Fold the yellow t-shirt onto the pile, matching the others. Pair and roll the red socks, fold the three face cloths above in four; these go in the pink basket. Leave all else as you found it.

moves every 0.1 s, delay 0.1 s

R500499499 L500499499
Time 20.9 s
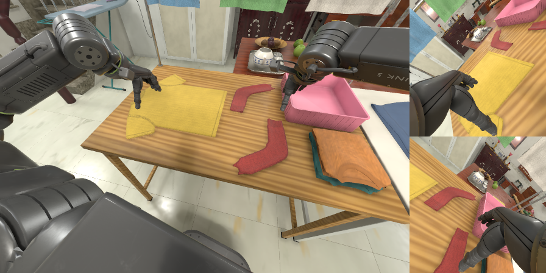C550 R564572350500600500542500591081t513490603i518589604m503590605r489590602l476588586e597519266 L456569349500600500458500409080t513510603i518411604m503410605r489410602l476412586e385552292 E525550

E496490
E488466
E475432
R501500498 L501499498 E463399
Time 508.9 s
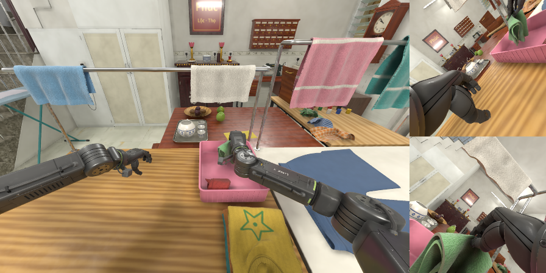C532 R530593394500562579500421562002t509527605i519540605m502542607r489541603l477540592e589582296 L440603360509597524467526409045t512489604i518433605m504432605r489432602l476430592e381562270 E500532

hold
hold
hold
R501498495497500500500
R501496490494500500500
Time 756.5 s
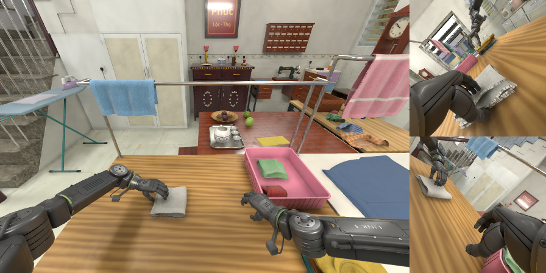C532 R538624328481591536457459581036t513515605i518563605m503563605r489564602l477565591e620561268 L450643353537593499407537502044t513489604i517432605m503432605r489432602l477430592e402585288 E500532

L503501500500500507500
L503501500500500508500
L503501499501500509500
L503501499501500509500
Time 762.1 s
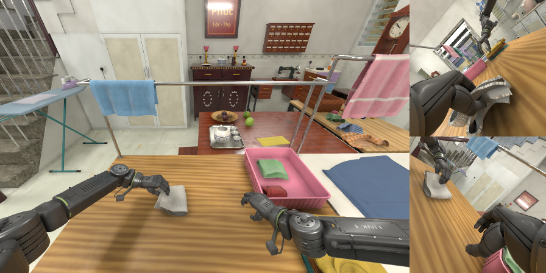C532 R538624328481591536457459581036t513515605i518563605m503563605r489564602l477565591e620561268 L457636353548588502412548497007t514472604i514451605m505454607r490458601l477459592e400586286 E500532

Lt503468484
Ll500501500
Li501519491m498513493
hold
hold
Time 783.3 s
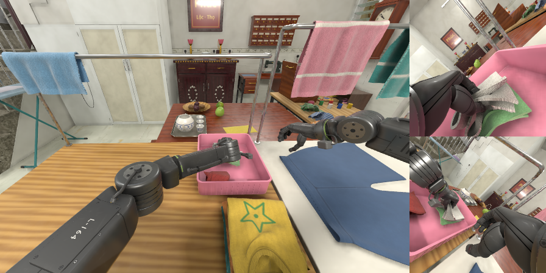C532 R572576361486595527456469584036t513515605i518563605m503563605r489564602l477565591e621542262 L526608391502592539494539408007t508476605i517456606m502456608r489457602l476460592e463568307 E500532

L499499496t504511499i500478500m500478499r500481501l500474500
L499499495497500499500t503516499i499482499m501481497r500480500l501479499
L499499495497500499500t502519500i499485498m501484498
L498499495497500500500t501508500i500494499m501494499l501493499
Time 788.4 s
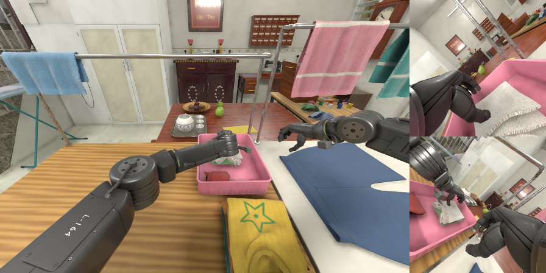C532 R572576361486595527456469584036t513515605i518563605m503563605r489564602l477565591e621542262 L526599395504589546492546412044t513489604i518433605m503432605r489432602l477430592e461565308 E500532

hold
hold
L499502499
L499504499
L499506499e504501499
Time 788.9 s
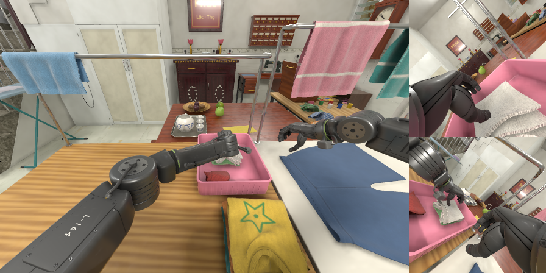C532 R572576361486595527456469584036t513515605i518563605m503563605r489564602l477565591e622542262 L526600395504588547492547412044t513489604i518433605m503432605r489432602l477430592e461565308 E500532

L499507499
L499507499
L499507499
L499507499
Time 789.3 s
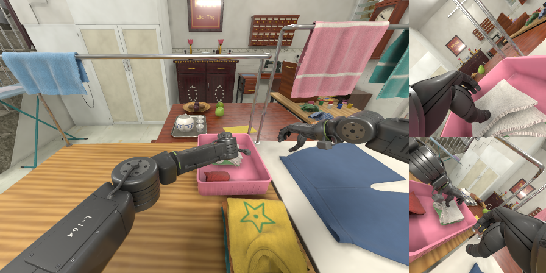C532 R572576361486595527456469584036t513515605i518563605m503563605r489564602l477565591e621542262 L526602395504588547492547412044t513489604i518433605m503432605r489432602l477430592e461566307 E500532

L499507499
L499507499
L499507499500499499500
L499507499
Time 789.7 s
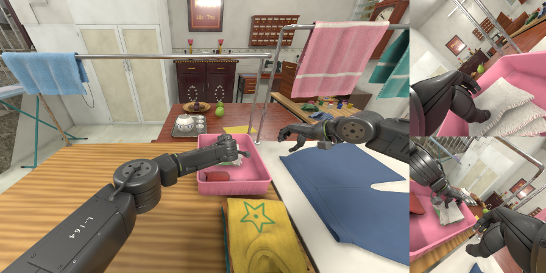C532 R572576361486595527456469584036t513515605i518563605m503563605r489564602l477565591e622542262 L526605395504588547492547412044t513489604i518433605m503432605r489432602l477430592e462567307 E500532

L499507499
L499507499
L499507499
L499507499
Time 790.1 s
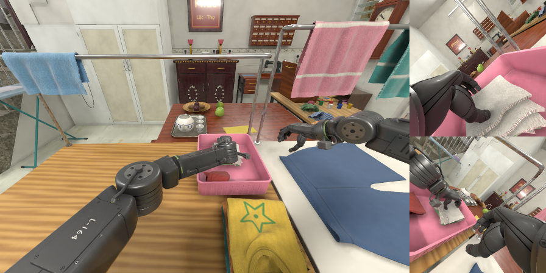C532 R572576361486595527456469584036t513515605i518563605m503563605r489564602l477565591e621542262 L526607395504588547493547412044t513489604i518433605m504432605r489432602l477430592e463568307 E500532

L499507499
L499508499
L499508499
L499508499e504510497
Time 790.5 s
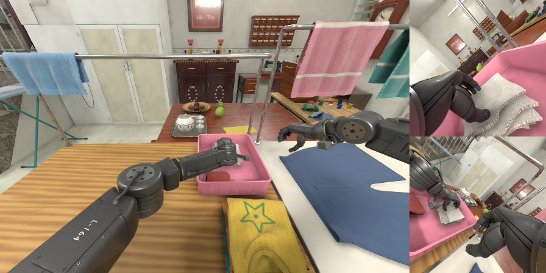C532 R572576361486595527456469584036t513515605i518563605m503563605r489564602l477565591e622542262 L526609395504588547493547412043t513488604i518433605m503432605r489432602l477430592e463570307 E500532

hold
Lt500503500
L499499499t500503501
L499498499t500504501
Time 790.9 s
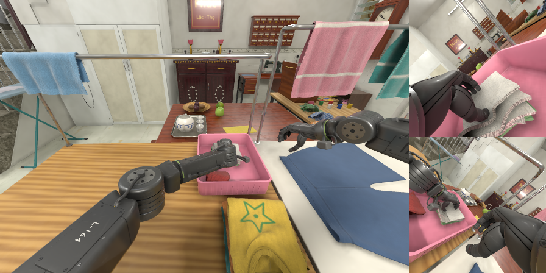C532 R572576361486595527456469584036t513515605i518563605m503563605r489564602l477565591e622542262 L526611395504588547493547412041t512487604i518433605m503432605r489432602l477430592e464572306 E500532

Lt500505501
hold
Lt501505500
hold
L498499499t501508500i500497500m500498500r500498500l500498500
L498494498t501515499i500492500m500492500r500492500l500494500
L498486498t501518499i500491500m500491500r500491500l500493499
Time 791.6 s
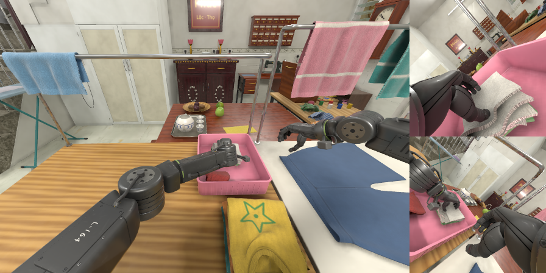C532 R572576361486595527456469584036t513515605i518563605m503563605r489564602l477565591e621542262 L526610395504588547493547412043t512488605i518432605m503432605r489432602l477430592e464571306 E500532

L498477497501501500500t501517498
L497469495t500513498i500497500l500497499e490483505
L493465491501502500500
L487463487501502500500t499502500
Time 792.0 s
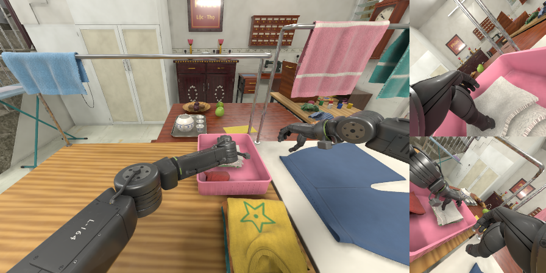C532 R572576361486595527456469584036t513515605i518563605m503563605r489564602l477565591e621542262 L526605394504588547493547412069t514505604i518423605m503423605r489423602l478425592e461569307 E500532

L481465483501502500500t500493501
L477467480501502500500t500491501
L474471479502502500500
L473475479502502500500
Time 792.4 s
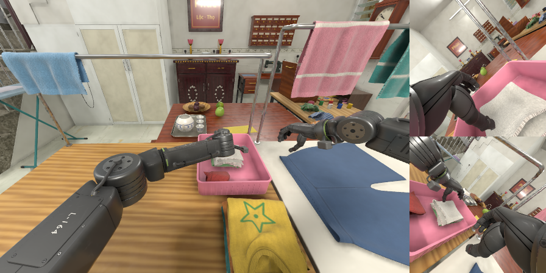C532 R572576361486595527456469584036t513515605i518563605m503563605r489564602l477565591e622542262 L521594390505588548491548413067t513502604i518423605m503423605r489423602l477421590e451563309 E500532

L471478480503503500500e460490499
L470480481e461491497
L467482481503502499500e459491495
L466484481503502499500
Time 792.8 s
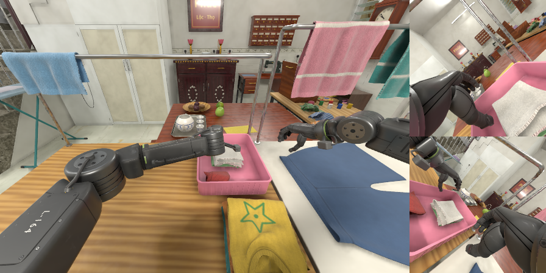C532 R572576361486595527456469584036t513515605i518563605m503563605r489564602l477565591e622542262 L513587384506586550489551415063t513499604i518423605m503423605r489423602l477421590e438560309 E500532

L464485481504502499500
L462486481504502499500
L461487482504502500500
L460488482503502500500e458495485
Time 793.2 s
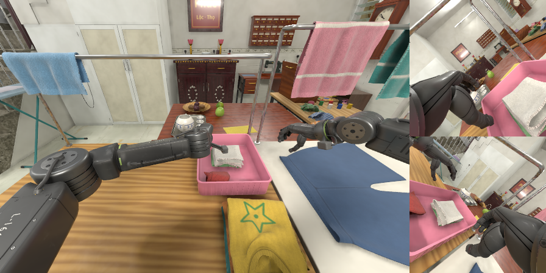C532 R573576361486595527456469584036t513515605i518563605m503563605r489564602l477565591e622542262 L503582379508584553488554417063t513499604i518423605m503423605r489423602l477421590e425559306 E500532

L460489483503503500500
L460489483503502499500
L461489485504502499500
L461489485505501499500
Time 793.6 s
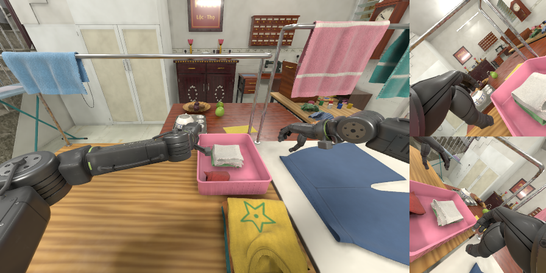C532 R573576361486595527456469584036t513515605i518563605m503563605r489564602l477565591e622542262 L491579374510582556486557419063t513499604i518423605m503423605r489423602l477421590e412557301 E500532

L462490486506501499500
L461489486507501499500e465499475
L461490487507500499500
L461490488507500499500
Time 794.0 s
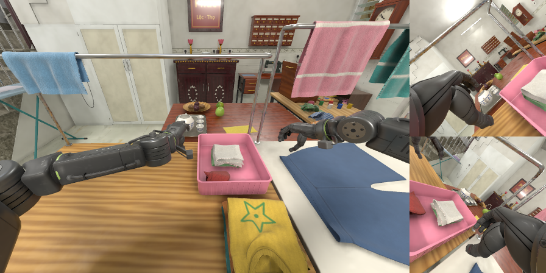C532 R573576361486595527456469584036t513515605i518563605m503563605r489564602l477565591e622542262 L480575370512578561485562423063t513499604i518423605m503423605r489423602l477421590e401558294 E500532

L461491488507500498500
L460491489508500498500
L460491489508500498500
L461491490508500499500
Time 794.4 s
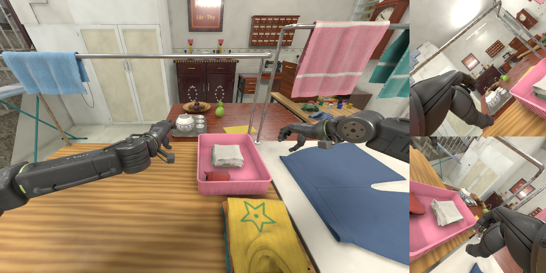C532 R573575361486595527456469584036t513515605i518563605m503563605r489564602l477565591e622542262 L468572367513573567486568428063t513499604i518423605m503423605r489423602l477421590e391558285 E500532

L466493491506500499500
L472494493505500499500
L482496496e489497485
Le494497492
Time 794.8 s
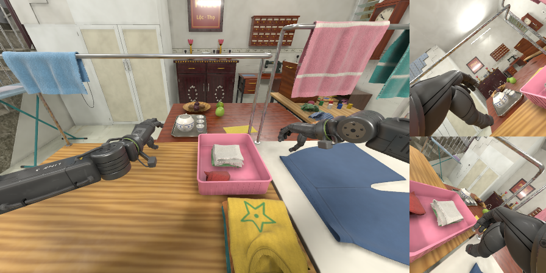C532 R573575361486595527456469584036t513515605i518563605m503563605r489564602l477565591e622542262 L457570364514568572487573433063t513499604i518423605m503423605r489423602l477421590e384560276 E500532

hold
hold
hold
hold
hold
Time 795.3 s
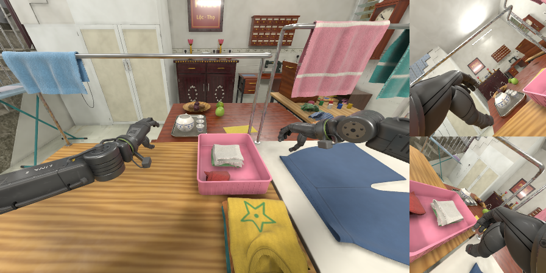C532 R573575361486595527456469584036t513515605i518563605m503563605r489564602l477565591e622542262 L455569364514567573487574434063t513499604i518423605m503423605r489423602l477421590e382559274 E500532

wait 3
B500502500
B500508500
B500516500
B500525500
B500534500
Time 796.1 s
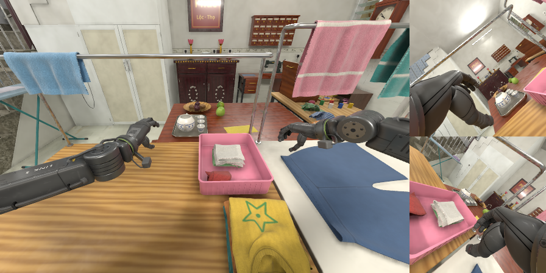C532 R572576361485595527456469584036t513515605i518563605m503563605r489564602l477565591e621542262 L454569364514567573487574434063t513499604i518423605m503423605r489423602l477421590e381559274 E500532

L498500499 B500543500
B500550499
B500556499
B500561500
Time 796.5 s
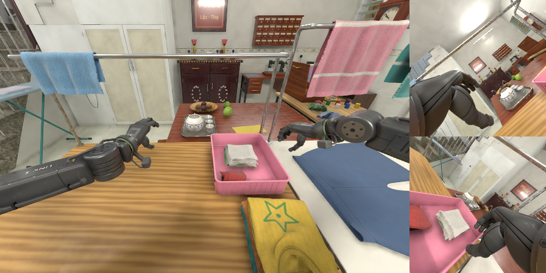C532 R572575361486595527456469584036t513515605i518563605m503563605r489564602l477565591e621542262 L454569364514567573487574434063t513499604i518423605m503423605r489423602l477421590e382559274 E500532

B500565500
B500569500
B500572499
B500574500
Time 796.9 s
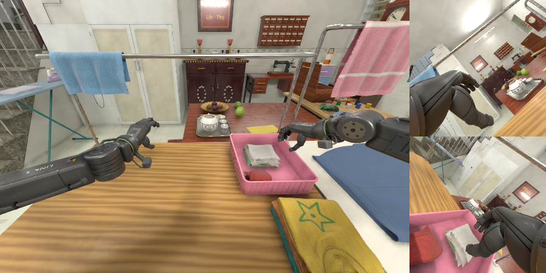C532 R573575361486595527456469584036t513515605i518563605m503563605r489564602l477565591e622542262 L455569364514567573487574434063t513499604i518423605m503423605r489423602l477421590e382559274 E500532

B500574500
B500573500
B500570499
B500567499
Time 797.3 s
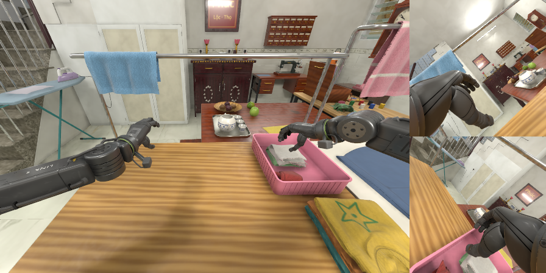C532 R573575361486595527456469584036t513515605i518563605m503563605r489564602l477565591e622542262 L455569364514567573487574434063t513499604i518423605m503423605r489423602l477421590e383559274 E500532

B500563500
B500559500
B500553500
B500546499
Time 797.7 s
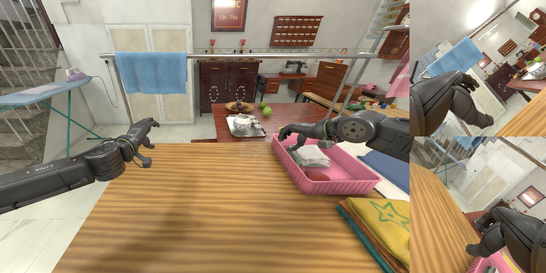C532 R573575361486595527456469584036t513515605i518563605m503563605r489564602l477565591e622542262 L455569364514567573488574434063t513499604i518423605m503423605r489423602l477421590e383559274 E500532

B500538500
B500530500
B500521500
B500512500
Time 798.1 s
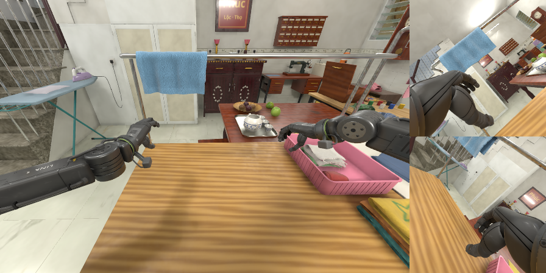C532 R573575361486595527455469584036t513515605i518563605m503563605r489564602l477565591e623542262 L455569364514567573488574434063t513499604i518423605m503423605r489423602l477421590e383559274 E500532

hold
hold
hold
hold
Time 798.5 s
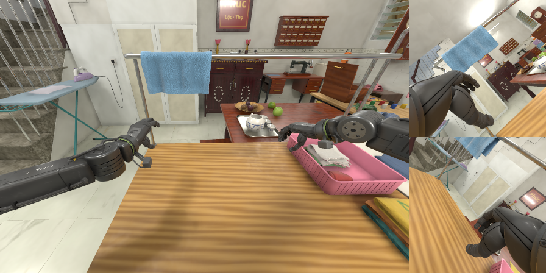C532 R573575361486595527456469584036t513515605i518563605m503563605r489564602l477565591e622542262 L455569364514567573487574434063t513499604i518423605m503423605r489423602l477421590e383559274 E500532

hold
R493498499503501501500t500499500i500502500m500502500r500502500l500502500 L498499499501500500500
R488498499506502503500t500493500i500508500m500507500r500507500l500507500 L499498499503500499500
R479496498512503505500t500488500i500513500m500513500r500513500l500512499 L499496500505500499500
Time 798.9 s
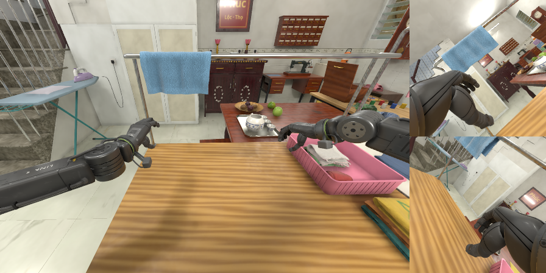C532 R572575361486595528456469584036t513515605i518563605m503564605r489564602l477566592e622542262 L455569364514567573487574434063t513499604i518423605m503423605r489423602l477421590e382559274 E500532

R471495498516504506500t500488500i500512500m500512500r500512500l500511499 L498495500507499499500
R465493498518504508500r500507500 L497494501508499499500
R461492498519504509500 L497493502509499499500
R460491499520504509500 L497493503509499498500
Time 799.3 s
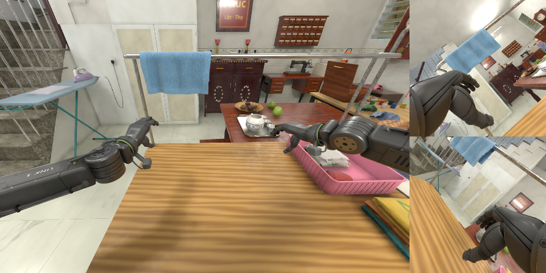C532 R565574361482589542461455581061t513503605i518576605m503577606r489577602l477579590e622543262 L454568365514562577488578439063t513499604i518423605m503423605r489423602l477421590e382560274 E500532

R459490500520504509500 L497492504509499498500
R460489501521505510500 L497492505508499498500
R460488502521505510500 L497491505509499498500
R460487503522504510500e487523527 L497491505511499498500
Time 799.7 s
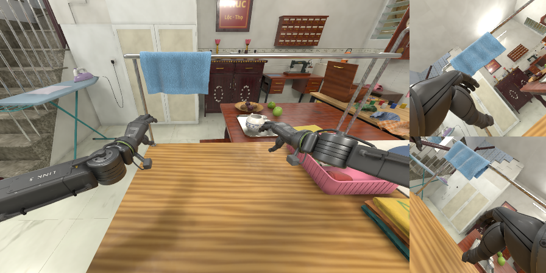C532 R553571362477577559470437571063t513501605i518577605m503577605r489577602l477578591e622549265 L453565366515555583491584446063t513499604i518423605m503423605r489423602l477421590e382562274 E500532

R459486505522504509500e484522530 L497491506513499498500e502509502
R458485507522503508500 L497491507515499498500
R457484509522503508500 L497490508515499498500
R457484511522503508500 L497490509516499498500
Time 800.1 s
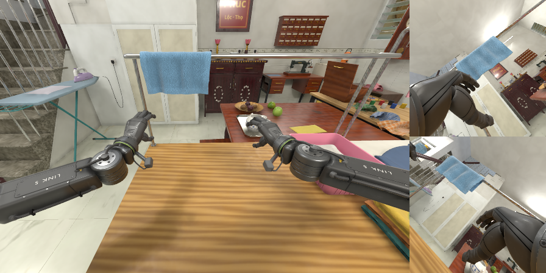C532 R540567364474560576479420556063t513501605i518577605m503577605r489577602l477578591e618556274 L452563369515544589493590457063t513499604i518423605m503423605r489423602l477421590e383565274 E500532

R457484513522503508500e467524539 L497488510516499498500
R457483514522503507500e463521539 L496487511516498497500
R458482515522503507500 L497487512516498497500
R459481516522503507500 L497485513516499497500
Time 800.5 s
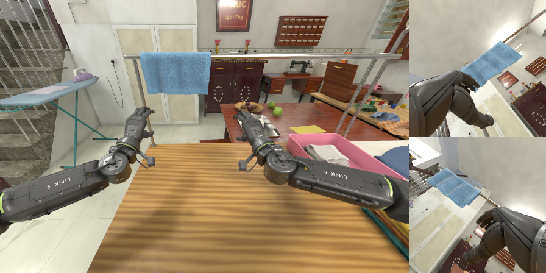C532 R527562369472539588488408537063t513501605i518577605m503577605r489577602l477578591e609563285 L451559372514528595495596472063t513499604i518423605m503423605r489423602l477421590e385569276 E500532

R461480517522503507500 L497485513516499498500e511508512
R464479517522503507500 L497483514517499498500e513507514
R466479518522502506500 L497482515518498498500e515507516
R468477518522501506500 L497480516519498498500e518506519
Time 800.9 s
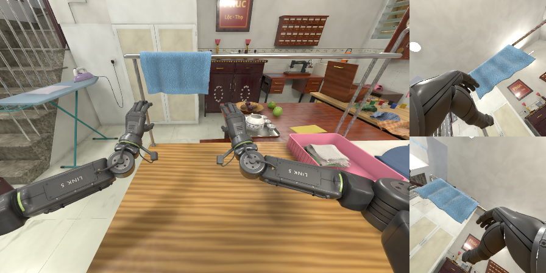C532 R515555374473516595496401515063t513501605i518577605m503577605r489577602l477578591e596569295 L450554377514511598498599489063t513499604i518423605m503423605r489423602l477421590e388572279 E500532

R469475520522501506500 L497478518520498497500
R471474521522501506500 L497476519520498497500
R473473522521501505500 L497475519520498498500
R477476519518501504500 L497477517518498498500
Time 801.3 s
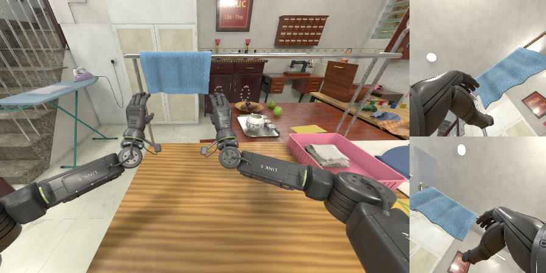C532 R505547381475492596502400492063t513501605i518577605m503577605r489577602l477578591e581572302 L449547382511490599501600510063t513499604i518423605m503423605r489423602l477421590e394573285 E500532

R482480515515501504500 L498480514514499499500
R489486508 L499487508509499499500
hold
L501497500
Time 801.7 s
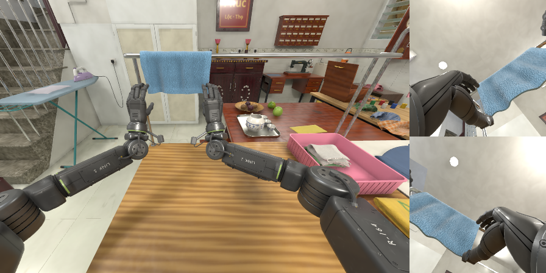C532 R499540386476474594506403475063t513501605i518577605m503577605r489577602l477578591e569571306 L448540387510474596503597526063t513499604i518423605m503423605r489423602l477421590e400573290 E500532

hold
R501499499
L501499499
hold
hold
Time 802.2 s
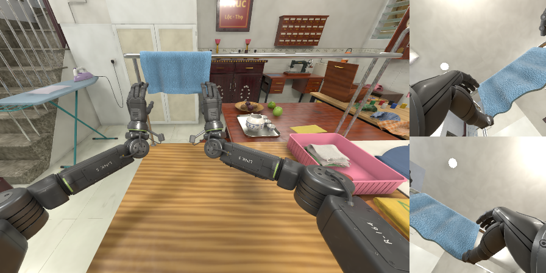C532 R498539387477473593507404474063t513501605i518577605m503577605r489577602l477578591e567571307 L448539388509473596503596527063t513499604i518423605m503423605r489423602l477421590e401574291 E500532

hold
hold
R503499499e500496501 L502499498
hold
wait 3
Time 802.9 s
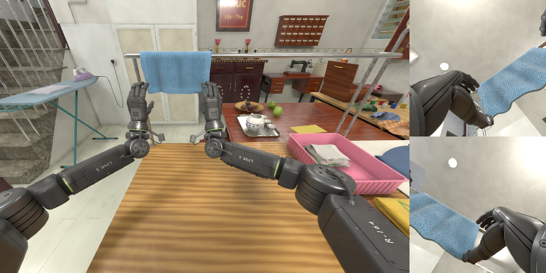C532 R499539387476473593507404474063t513501605i518577605m503577605r489577602l477578591e568570307 L448539388509473596503596527063t513499604i518423605m503423605r489423602l477421590e401574291 E500532

R501499500501500500500 L501498499
R501499503 L501498500501500500500
R500499506502500500500 L501497502502500500500
R500499509 L501498504
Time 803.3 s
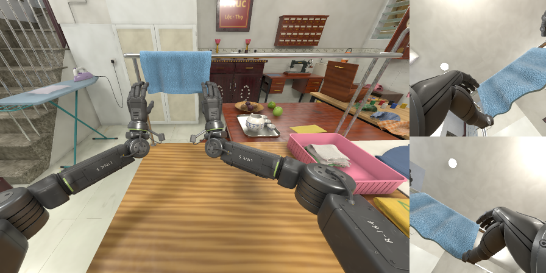C532 R499539388476472593507404473063t513501605i518577605m503577605r489577602l477578591e567570307 L449539388509472596503596528063t513499604i518423605m503423605r489423602l477421590e401573291 E500532

R499499511502499501500 L501497505502501500500
R500499512502500501500 L501497506502501500500
R500499512503500501500 L501497506503501500500
R500499512 L501497507503500500500
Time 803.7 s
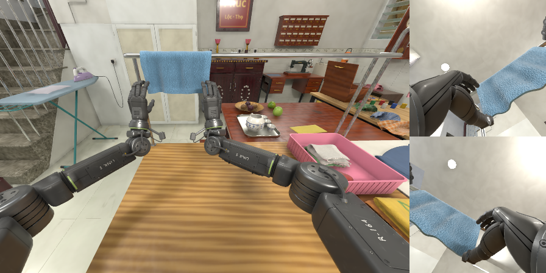C532 R498539391476470592507405471063t513501605i518577605m503577605r489577602l477578591e564569308 L449538390510470595503595530063t513499604i518423605m503423605r489423602l477421590e403573293 E500532

R501498512502500500500 L501498507
R501498512502500500500 L501498508502500500500
R501498513 L501498510502500500500
R500499513502500501500 L501498512
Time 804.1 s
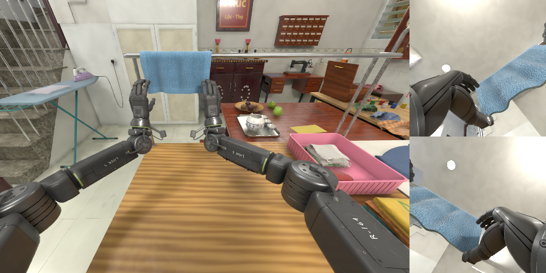C532 R498538395476468592508405468063t513501605i518577605m503577605r489577602l477578591e559569308 L449538392510468594503595532063t513499604i518423605m503423605r489423602l477421590e405573294 E500532

R501499514 L501498513
R501498513 L501498513501500500500
R501497510 L501497510
R501495506499500500500 L501495507500500500500
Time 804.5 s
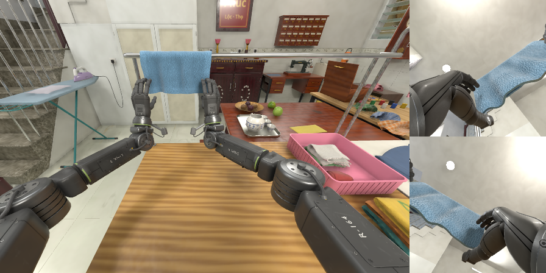C532 R498538400476466591508406467063t513501605i518577605m503577605r489577602l477578591e553568308 L449538397510466594503594533063t513499604i518423605m503423605r489423602l477421590e409572297 E500532

R501491503498500499500 L501491504498500500500
R501487501497500499500 L501488502497500500500
R501485499495500499500 L501485500495500500500
R501485497494500499500 L501485498494500501500
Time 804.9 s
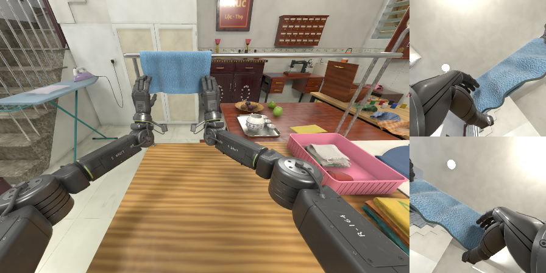C532 R498536402476468592508405469063t513501605i518577605m503577605r489577602l477578591e551567309 L449535399510468594503595532063t513499604i518423605m503423605r489423602l477421590e411571298 E500532

R501487496494500498500 L501486497493500501500
R500489496495500498500 L502489496494500501500
R501492496 L501492496
hold
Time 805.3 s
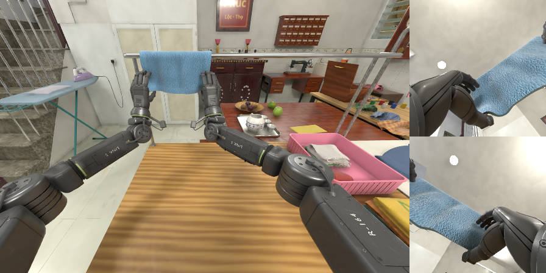C532 R498532402476474594506403475063t513501605i518577605m503577605r489577602l477578591e555565309 L449532398510475596503597525063t513499604i518423605m503423605r489423602l477421590e408569297 E500532

R501498498499500500500
hold
hold
hold
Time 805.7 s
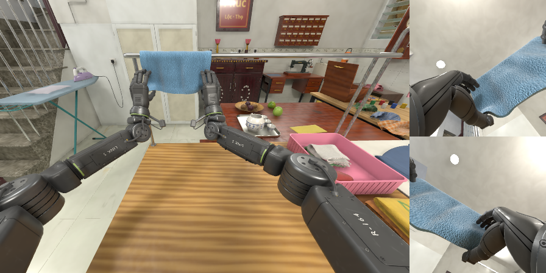C532 R498532401476476594506403476063t513501605i518577605m503577605r489577602l477578591e556564309 L449531398510476596502597524063t513499604i518423605m503423605r489423602l477421590e407569297 E500532

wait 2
R501502498501500500500
R502505498502500501500
R502510499503500501500
R502513499504500501500
R502513499505500501500
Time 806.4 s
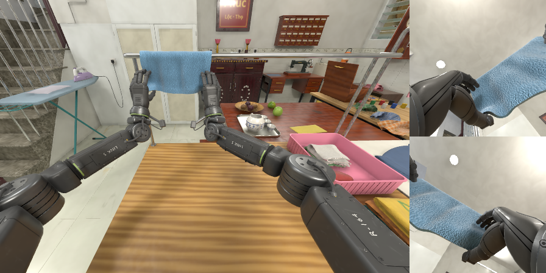C532 R498533401476474594506403475063t513501605i518577605m503577605r489577602l477578591e556565309 L449531398510476596502597524063t513499604i518423605m503423605r489423602l477421590e407569297 E500532

R501512498505500502500
R501509498505500502500
R501506499505500502500
R501503502
